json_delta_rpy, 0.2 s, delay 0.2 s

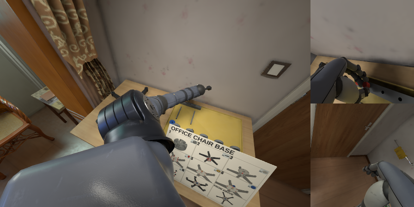R 463 -312 498, 0 0 -100, 100 0 0, 96, tips 15 -12 123, 21 106 124, 4 106 125, -13 107 122, -28 104 102. L 519 610 59, 0 0 -100, 2 -100 0, 7, tips 15 -34 124, 24 -58 125, 6 -54 125, -10 -40 62, -21 -40 56. Base. Head 72 48. Camera 75 75 735, 21 63 -74, 95 -32 0

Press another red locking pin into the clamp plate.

{"left": {"position": {"x": -47.6, "y": 6.4, "z": 14.9}, "rotation": {"roll": -0.2, "pitch": 0.0, "yaw": 3.1}, "grip": 0.00, "thumb": {"thumb_x": -0.4, "thumb_y": -2.7, "thumb_z": -1.5}, "index": {"index_x": -0.5, "index_y": 1.4, "index_z": -0.8}, "middle": {"middle_x": 0.1, "middle_y": 1.3, "middle_z": -1.0}, "ring": {"ring_x": 0.1, "ring_y": -0.8, "ring_z": -1.6}, "little": {"little_x": -0.3, "little_y": -0.8, "little_z": -1.2}}}
